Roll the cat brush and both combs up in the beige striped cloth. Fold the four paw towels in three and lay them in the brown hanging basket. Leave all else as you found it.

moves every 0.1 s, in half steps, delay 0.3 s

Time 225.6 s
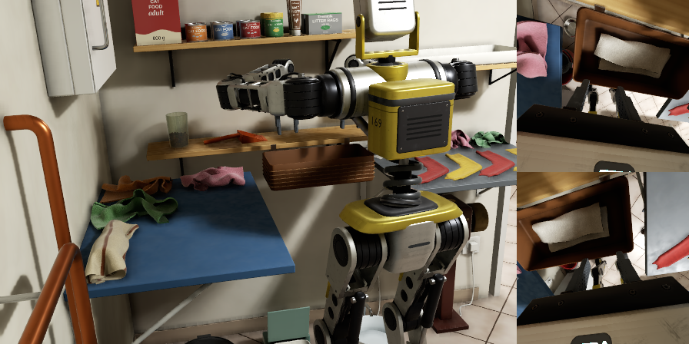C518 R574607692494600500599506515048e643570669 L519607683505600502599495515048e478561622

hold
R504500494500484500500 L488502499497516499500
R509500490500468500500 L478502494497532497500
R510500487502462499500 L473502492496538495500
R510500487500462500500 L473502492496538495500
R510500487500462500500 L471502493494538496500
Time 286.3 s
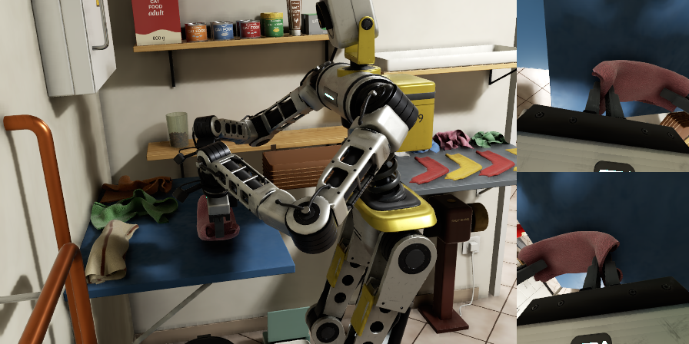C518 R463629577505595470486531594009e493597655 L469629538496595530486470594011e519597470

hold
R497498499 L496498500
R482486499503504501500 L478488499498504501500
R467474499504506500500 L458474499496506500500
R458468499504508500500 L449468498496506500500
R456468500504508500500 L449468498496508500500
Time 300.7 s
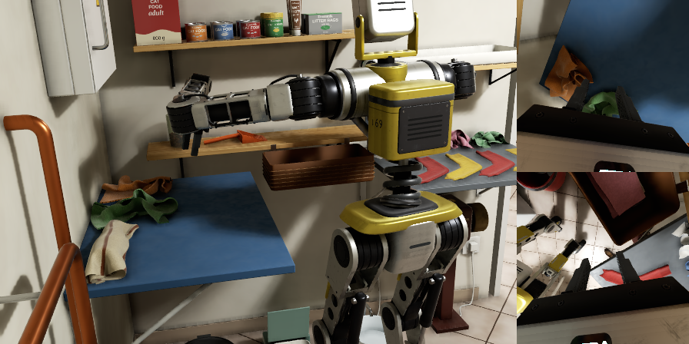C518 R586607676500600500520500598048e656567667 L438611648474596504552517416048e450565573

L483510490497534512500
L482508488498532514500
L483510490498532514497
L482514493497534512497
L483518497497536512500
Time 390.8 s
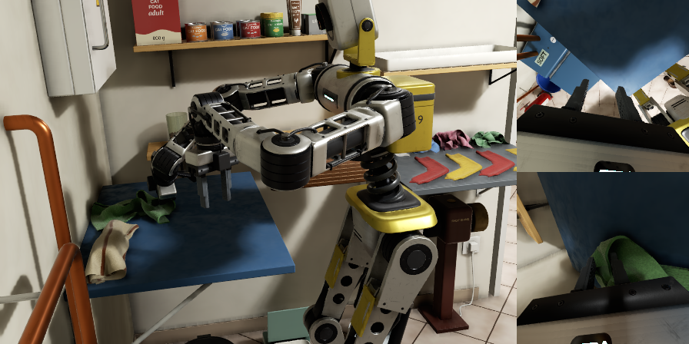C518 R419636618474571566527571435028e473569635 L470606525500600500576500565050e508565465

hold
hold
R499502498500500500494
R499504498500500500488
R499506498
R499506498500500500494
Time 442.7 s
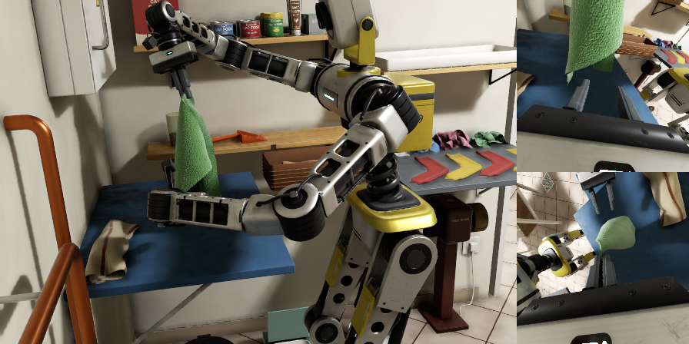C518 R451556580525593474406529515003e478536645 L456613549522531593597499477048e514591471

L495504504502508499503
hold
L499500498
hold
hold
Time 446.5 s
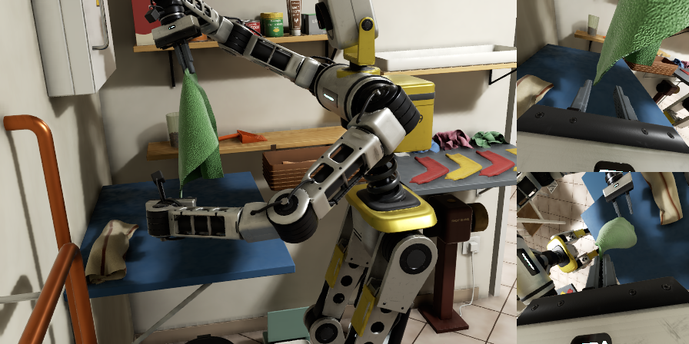C518 R455540580525593474406530515003e481525643 L444616559500518598600500500040e511597481

hold
hold
hold
hold
hold
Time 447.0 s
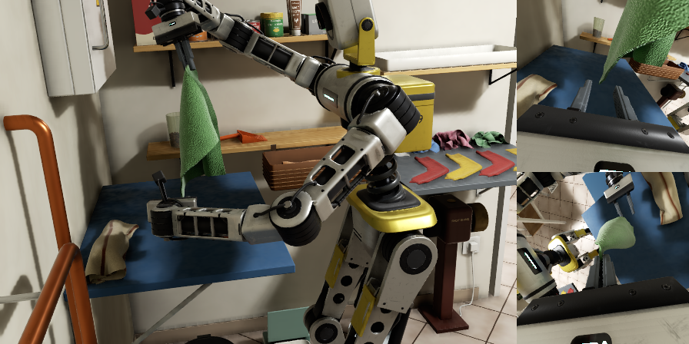C518 R455539581525593474406530515003e482523642 L443616559497517598600500504040e512598480

hold
hold
hold
hold
hold
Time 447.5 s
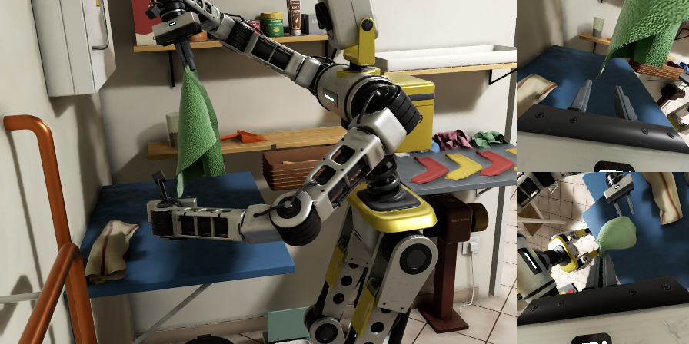C518 R455539581525593474406530515003e482523642 L443616559497517598600500503040e512598480

hold
hold
hold
hold
hold
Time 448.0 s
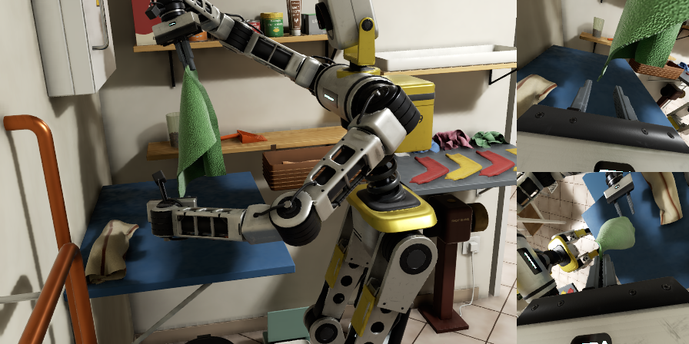C518 R455539581525593474406530515003e482523642 L443616559497517598600500503040e512598480

hold
hold
hold
hold
hold
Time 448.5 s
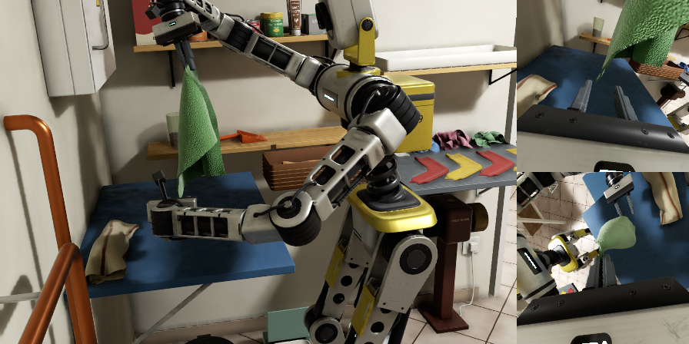C518 R455539581525593474406530515003e482523642 L443616559497517598600500503040e512598480

hold
hold
hold
hold
L498502514
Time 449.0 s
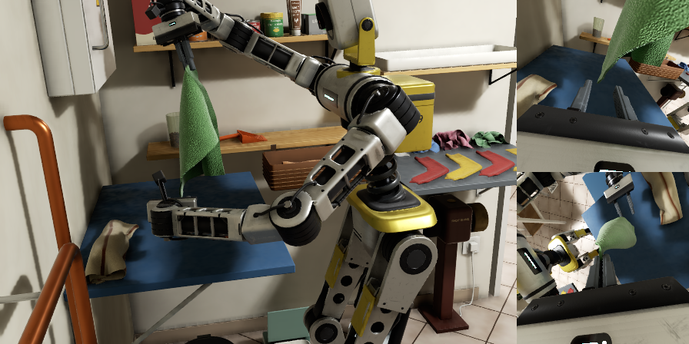C518 R455539581525593474406530515003e482523642 L443616559497517598600500503040e512598480

L498504529
L496504537500502500500
L496504535500502500497
L496504535
L497504534500502500500
L497504534
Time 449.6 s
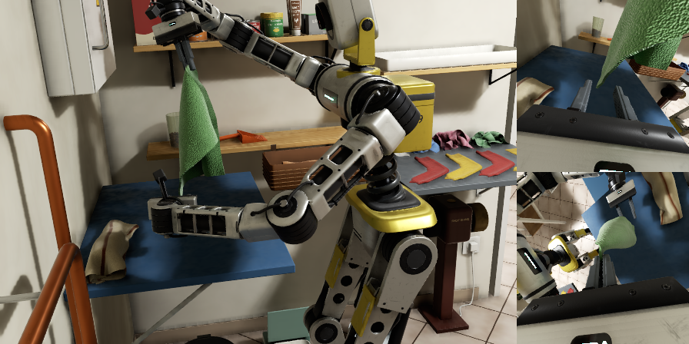C518 R455539581525593474406530515003e482523642 L443617565498517598600500502039e511599483

L496504535500502500500
L495506533
L498504531
L500502520
hold
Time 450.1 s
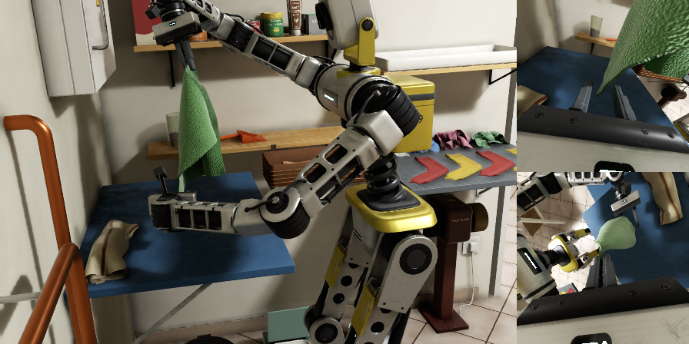C518 R455539581525593474406530515003e482523642 L442618575499517599600500501037e507599492

hold
L500500500500502500500
hold
L498500501500500500492
L499500503
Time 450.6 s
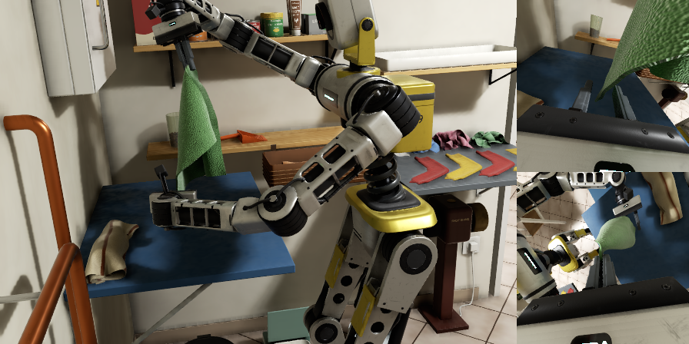C518 R455539580525593474406530515003e482523642 L442619578500517598600500500037e507599494

L500500504500500500484
L501502506e496494500
L498502505500500500493
L497502503
L500500504
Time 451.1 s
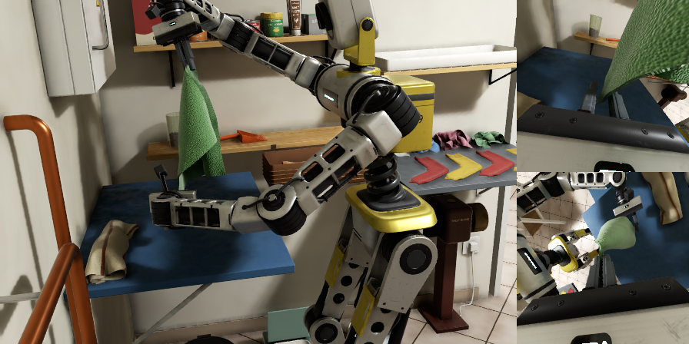C518 R455539581525593474406530515003e482523642 L441619579500517599600500500021e506599494

hold
hold
L500500500500500500495
hold
L500500500500500500497
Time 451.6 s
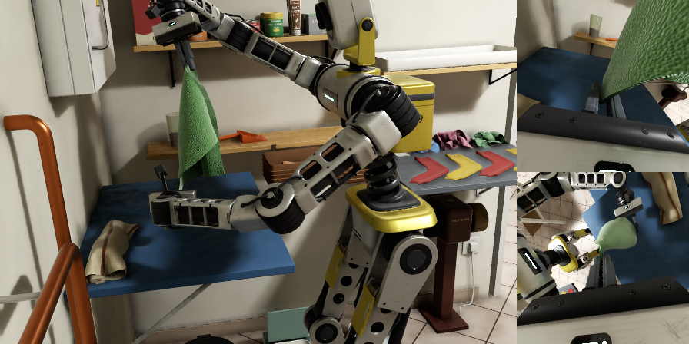C518 R455539581525593474406530515003e482523642 L441619580500517599600500500014e506599495

hold
hold
hold
hold
hold
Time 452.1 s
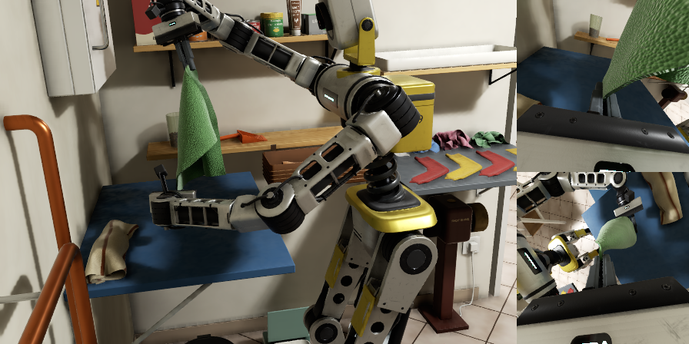C518 R455539581525593474406530515003e482523642 L441619580500517599600500500004e506599495

hold
hold
hold
hold
hold
hold
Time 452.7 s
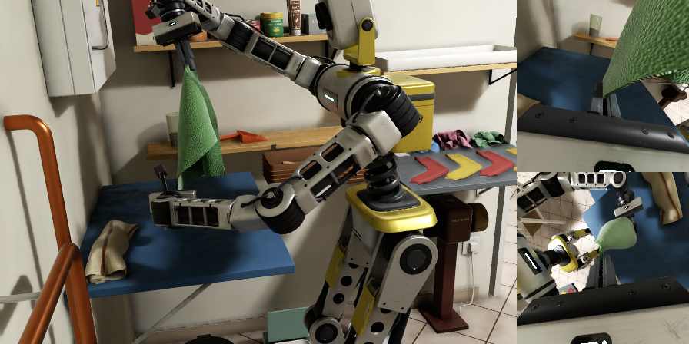C518 R455539581525593474406530515003e482523642 L441619580500517599600500500004e506599495

hold
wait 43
R503502512497498503500 L510494483496500500500
R509502525493496505500 L518490466491498500500
R511502530492496506500 L521488458488498499500
R510504528492496506500 L521490458488500499500
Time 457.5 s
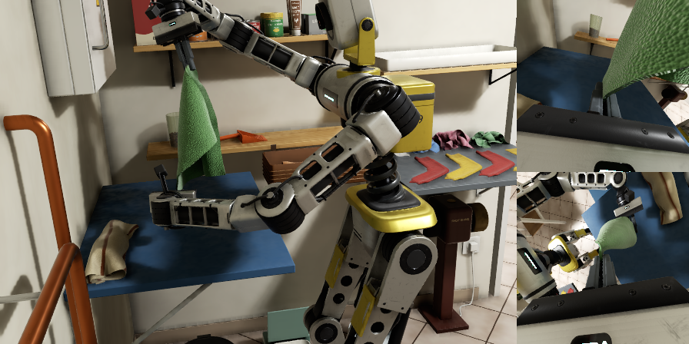C518 R455539581525593474406530515003e482523642 L441619580500517599600500500004e506599495

R508506529492494506500 L521488458489500500500
R509504531492494506500 L521488458489500500500
R511502530492496506500 L521488458491500500500
R510504528493496505500 L522488460488498499500e517476453
R509512526493496505500 L522486462487498499500e514468452
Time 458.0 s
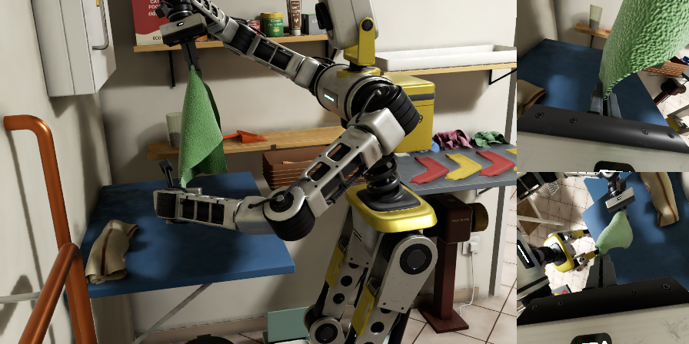C518 R457540588521593469404525509003e485526653 L446616569499527596600500501004e510596481

R509518525492496506500 L522482462482498499500e515464454
R507520525492494506500 L523482464481500497500
R509518525493494505500 L521480464481500497500
R508520523493496505500 L521482464480498500500
R508520523492496508500 L523482464480498500500
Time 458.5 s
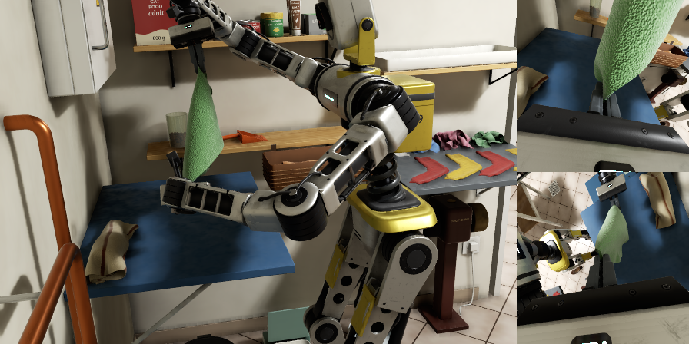C518 R460542595517591463402520504003e489531663 L452612558498539592600499503004e515590469

R509520525492496508500 L523482464481498497500
R509522525492496506500 L523482464479498498500
R508532523492496506500e529522535 L524478465478498499500
R509544520492494506500e531526536 L529472466473498499500
R511550519492494506500 L531470467471498498500
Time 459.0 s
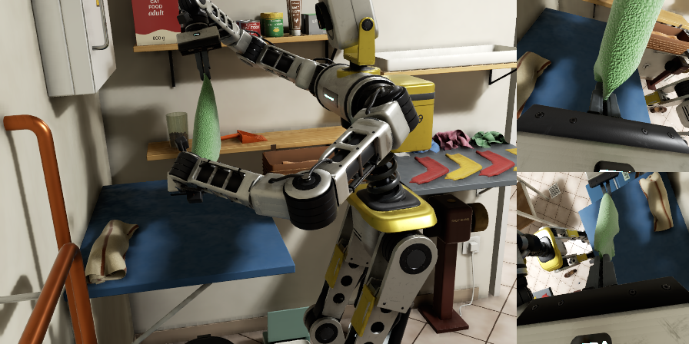C518 R462548602513589457401514499003e494537672 L459607549497555584600499505004e519580460

R510550517492496506500 L531470467471498498500
R510548517492496508500 L530470465472498497500e507452486
R510548517492494508500 L529472467472498497500
R510548513493496505500 L526474475475498498500
R509548505495498502500 L523476483478498499500
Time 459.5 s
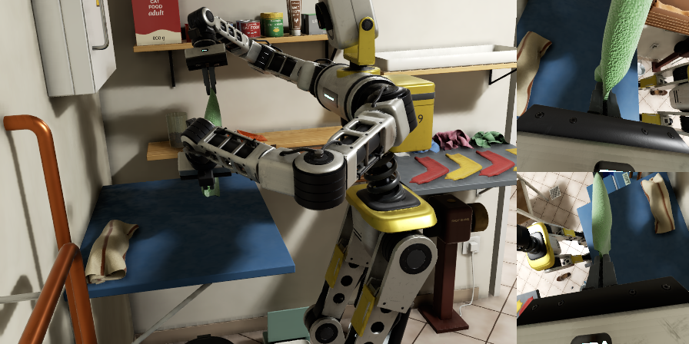C518 R465559607511586451401509494003e502545682 L466600539496574567600499508004e522569454

R507548501495498502500 L522476486479498498500
R507548501497498503500 L523478488479498498500
R509546500497498503500 L523478488479498498500
R509546500497498503500 L523476488481498497500
R507548501497498503500 L523476488481498497500
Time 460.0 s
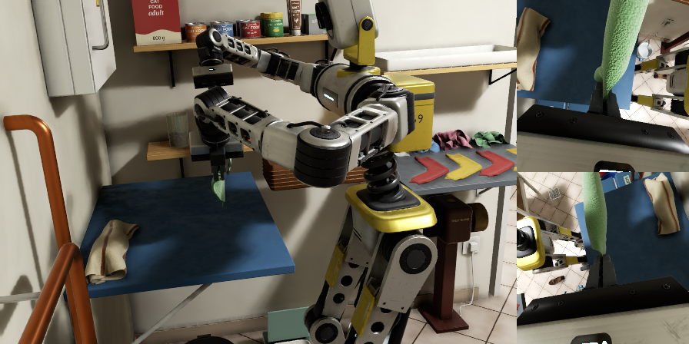C518 R467572610508584446401504490003e510551688 L473593533496587549599499510004e522559452

R507544501497498503500 L521478488482498499500
R505528502496498502500 L512486493489500500500
L504496498496500500500
L500500500
hold
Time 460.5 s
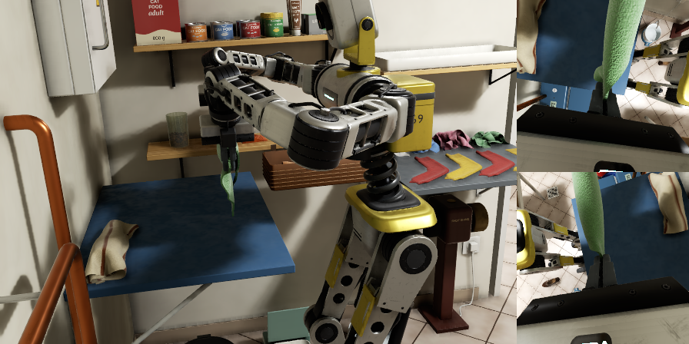C518 R469585610507582444401500488003e516555691 L479587529496595532599500512004e521552453

hold
hold
hold
hold
hold
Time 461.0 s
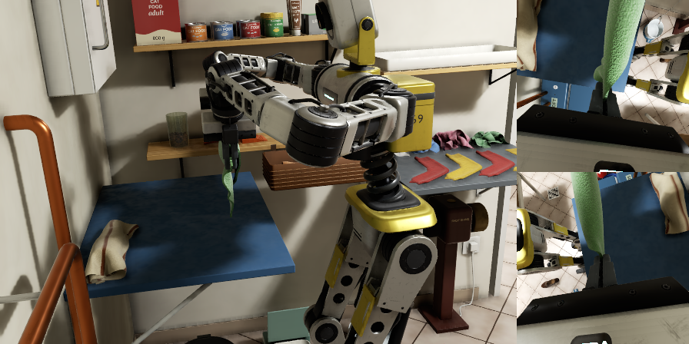C518 R470586610507582443401500488003e516555691 L480586529496595530599500512004e520551453

hold
hold
hold
hold
hold
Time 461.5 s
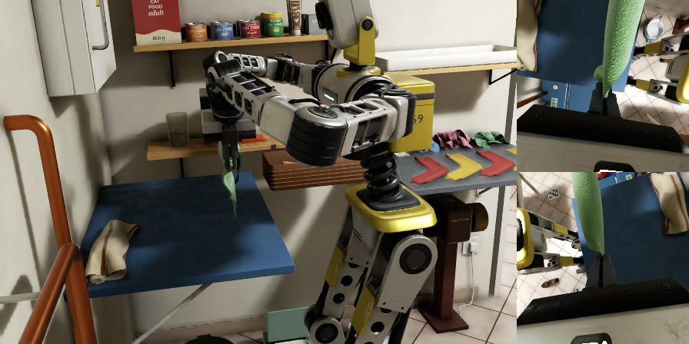C518 R470586610507582443401500488003e516555691 L480586529496595530599500512004e520551453

hold
hold
hold
hold
hold
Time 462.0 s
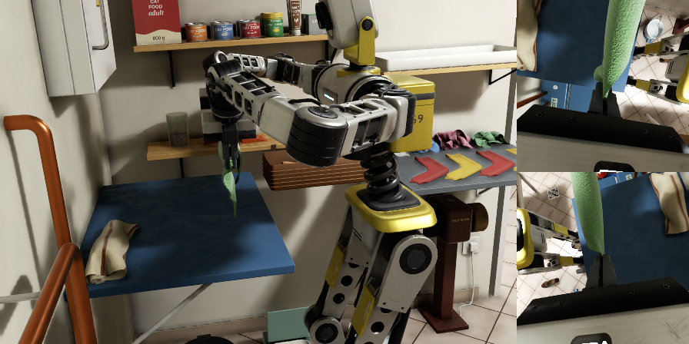C518 R470586610507582443401500488003e516555691 L480586529496595530599500512004e520551453

hold
hold
hold
hold
hold
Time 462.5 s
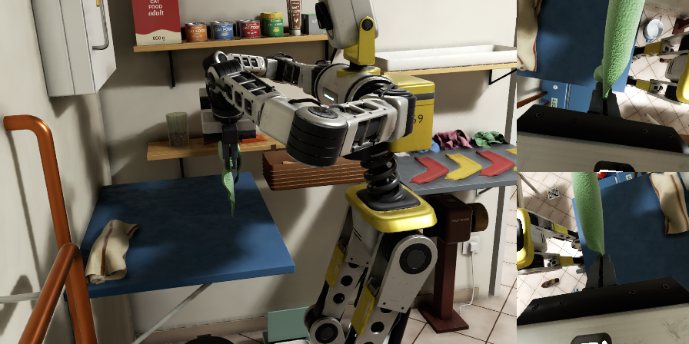C518 R470586610507582443401500488003e516555691 L480586529496595530599500512004e520551453

hold
hold
hold
R498516501499500512500 L497516499500500511500
R496532500498500521500 L495534498498500521500
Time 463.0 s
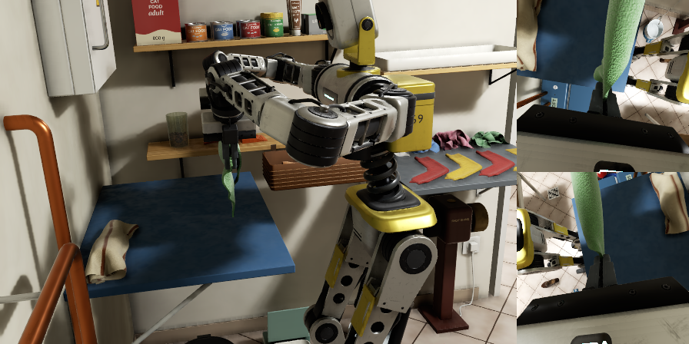C518 R470586610507582443401500488003e516555691 L480586529496595530599500512004e520551453

R495538502498500525500 L496540495495500524500
R493538503498500525500 L496538495496500526500
R495540502496500526500 L496538495498498525500e524508485
R494538501496500526500 L492536497498500525500e520510487
R479532498498500529500 L479532496497500528500
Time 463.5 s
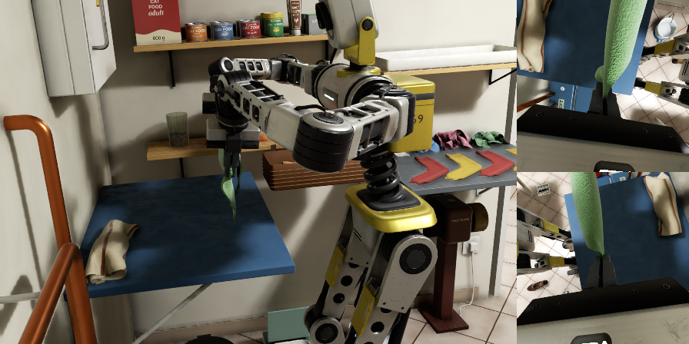C518 R469592610497581442401488488003e521556693 L479592529485594529599512512004e523554451

R465528496497500532500 L467528495497500532500
R459526496495500533500 L460526494496500535500
R460524498496502535500 L460526494496500535500
R459524496496502535500 L460524494495500533500
R463522495497500532500 L463522495497500532500
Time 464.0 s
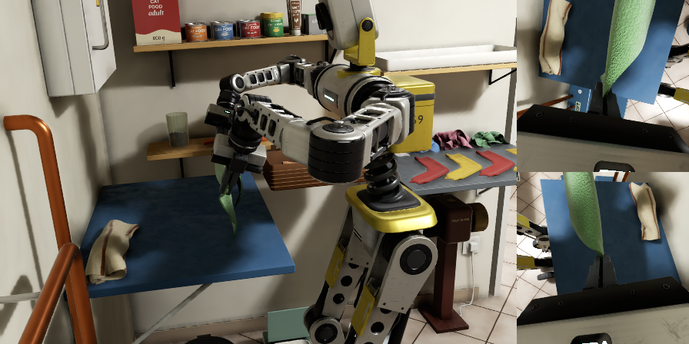C518 R464601610477576439408462488003e527557695 L474601528461588527592537511004e528558448

R477514497498500521500 L477514497496500521500
hold
hold
hold
hold
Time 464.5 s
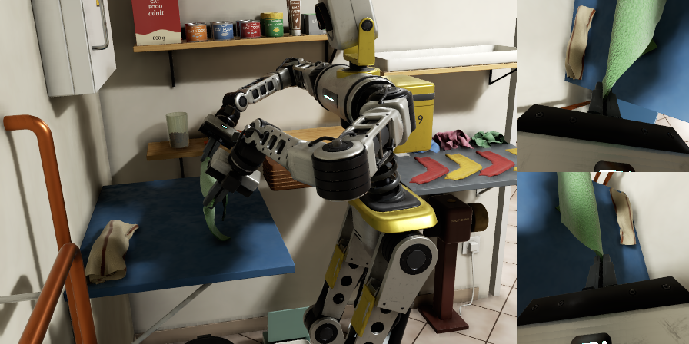C518 R455607609457564437422438490003e527558695 L465607526438575524579561510003e529565448

hold
hold
hold
hold
hold
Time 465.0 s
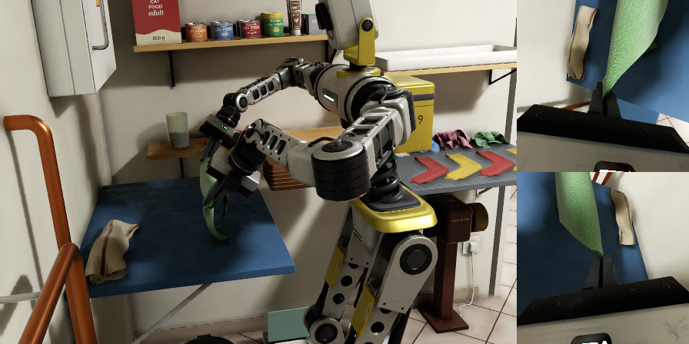C518 R455607609457564437422438490003e527558695 L465607527438575523578562509003e529565448

hold
hold
hold
hold
hold
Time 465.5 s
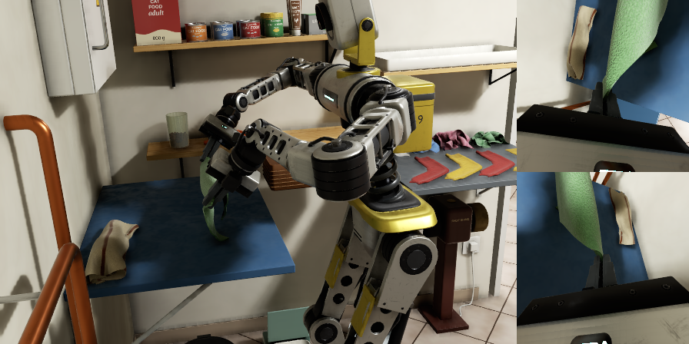C518 R455607609457564437422438490003e527558695 L465607527438575523578562509003e529565448

hold
hold
hold
hold
hold
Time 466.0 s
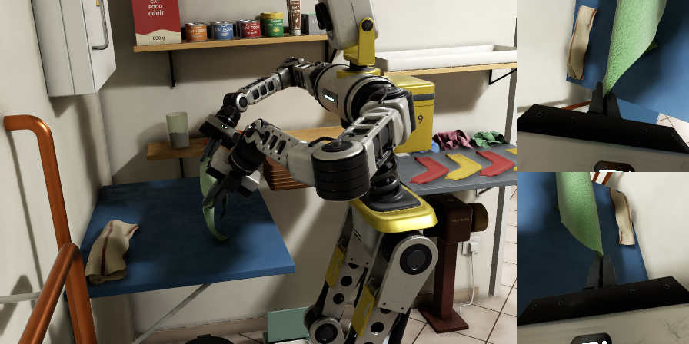C518 R455607609457564437422438490003e527558695 L465607527438575523578562509003e529565448

hold
hold
hold
R498502501 L497500499501500502500
R489508500501500506500 L490508498501500506500
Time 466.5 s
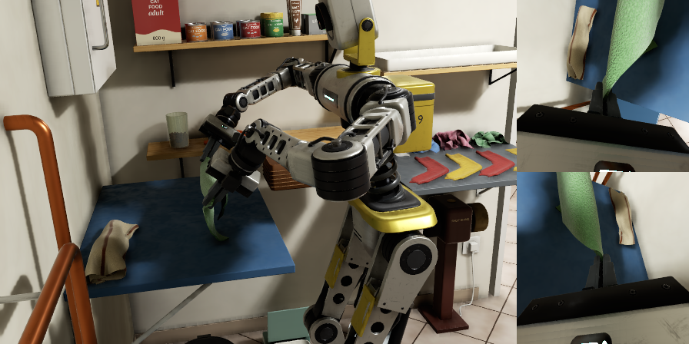C518 R455607609457564437422438490003e527558695 L465607527438575523578562509003e529565448

R481516497499500512500 L481516497499500512500
R479520496498500514500 L477522497498500516500
R477522497498500516500 L477522497498500516500
R476520500498500516500 L479520496498500516500
R475520498498500516500 L477520497498500516500
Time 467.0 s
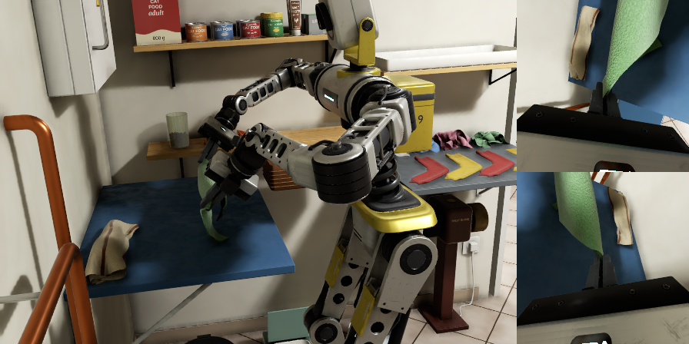C518 R453609609454562437425435491003e526559695 L463609526435572523575565509003e529566448

R470518496498500514500 L471518498498500514500
R463516496498500514500e472506491 L463516495499500513500
R459516496499500513500 L458514494499500513500
R456514495499502513500 L458516494499500512500
R457516497499502512500 L458514494499500512500
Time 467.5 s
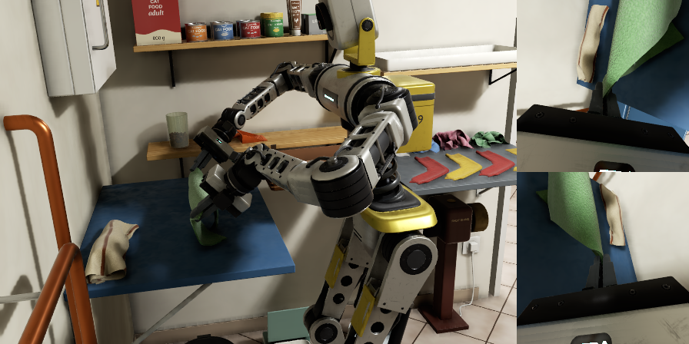C518 R446614608446554435435425492003e522561693 L456614525425563522565575508003e530572449

R460516498499500512500 L461516495499500512500
R464520498500500509500 L465520496498500510500
R471526498 L471526498
R471528500499500503500 L472530497500500504500
R473530499500500504500 L474532496e490512511
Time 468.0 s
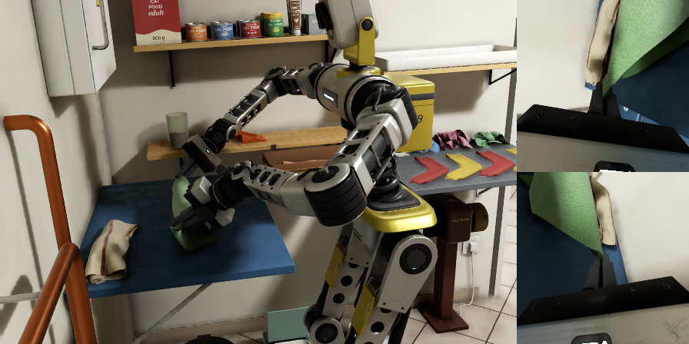C518 R434619606440546435444417493003e513566689 L444619524418554521556583507003e527578453

R472530497500502504500 L474530496500500504500
R475528498 L476526495
R485516500 L486518498
R494504501501500502500
hold
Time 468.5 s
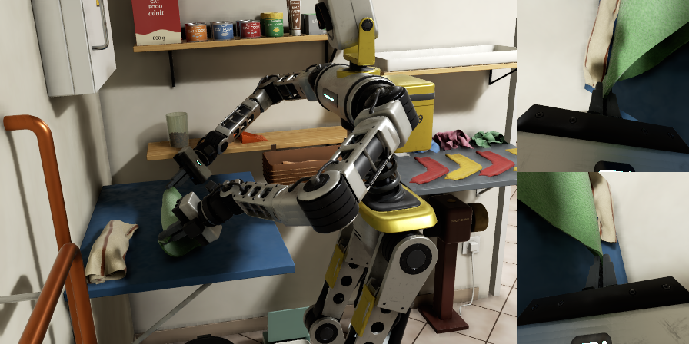C518 R426627605438544435447415494003e507572685 L436627523416551521553585506003e524582456

hold
hold
hold
hold
hold
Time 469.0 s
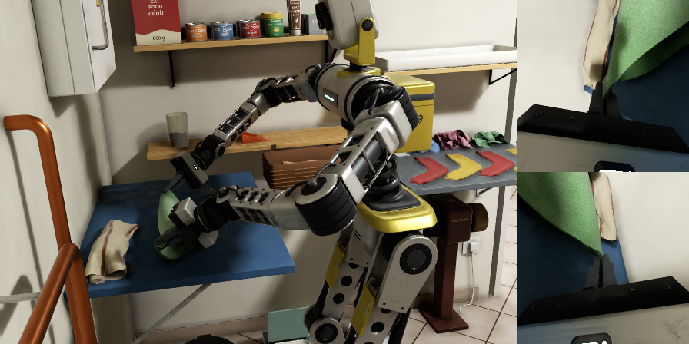C518 R425629605438543435448415493003e507573684 L435629523416550521553585506003e524582456

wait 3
R497514497500500491500 L497514499500500491500
R494528496500500480500 L493528499503500481500
R490534498503500477500 L492534501503500477500
R494532501504500479500 L494530501504500479500
R497520503502500486500 L498518501
L500506500500500496500
hold
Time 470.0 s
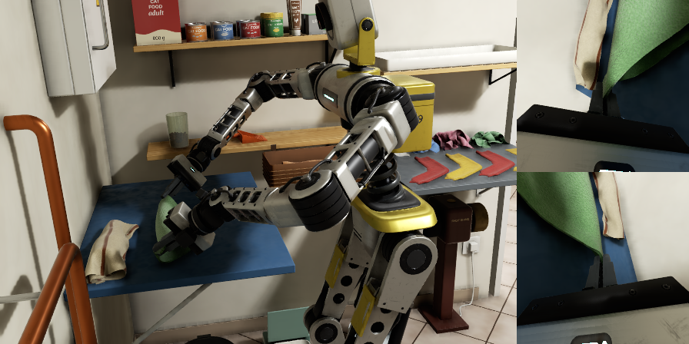C518 R424634604443550435438422493003e499565680 L434634523422559521562578508003e521580458

hold
hold
hold
L497498499500500500506
L497498499500500500514
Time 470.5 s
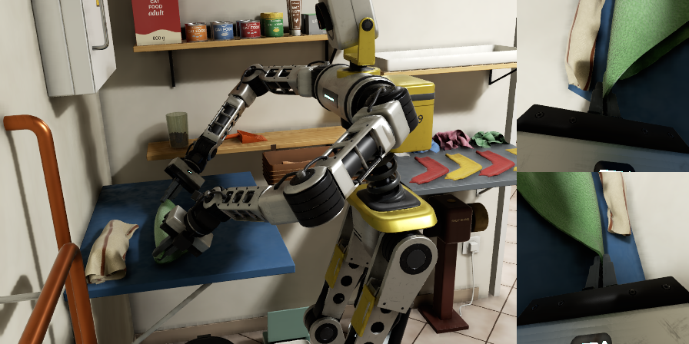C518 R423636605446554435434426492003e495561677 L434636523426563522566575508003e519579458

L497498499
L498496501500500500508
L496496500
L497496499
L502498490
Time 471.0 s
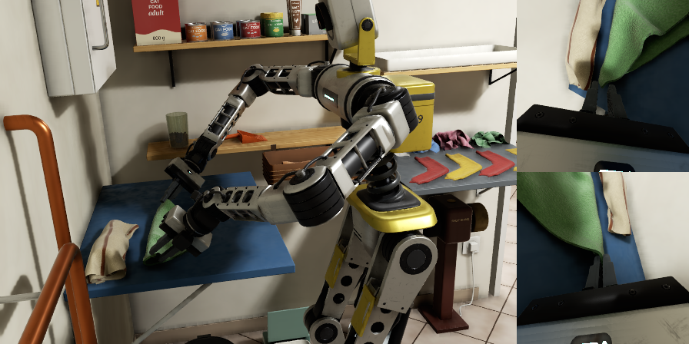C518 R423636605446554435434426492003e495561677 L433636523426563522566575508017e519579458

L508498479
L510498474
L511498475
L511498475
L509498476
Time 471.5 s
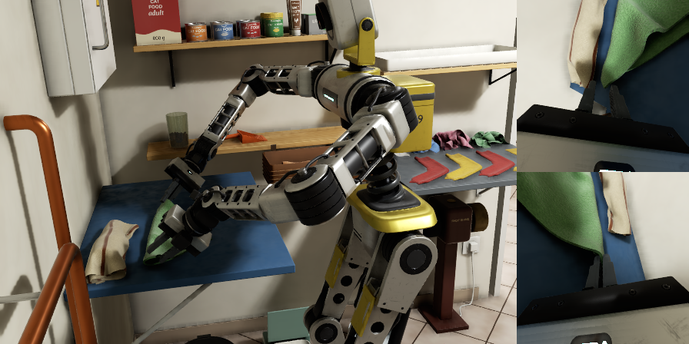C518 R423636605446554435434426492003e495561677 L434635521426563522566575508025e520578457

L508498474
L509494476499500498500
L514478487498498490500
L519462498498494481500
L523456503497494477500e488448497
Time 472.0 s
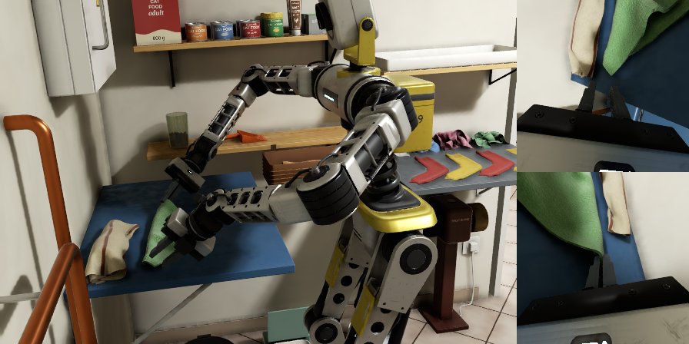C518 R423636605446554435434426492003e495561677 L436634514426563522566575508025e525576453

L523456503497494477500e488452499
L523454503497492477500e489458500
L524458509497494477504e484462507
L521476532495494478500
L516498556496494480503
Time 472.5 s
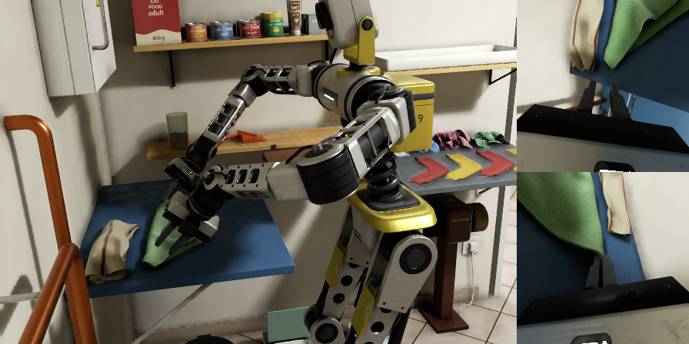C518 R423636605446554435434425492003e495561677 L441625512435574517576564510025e524566451

L515510570497494479500
L515510570497494479503
L515508570496494482500
L515508570496494482504
L517510569497494479500
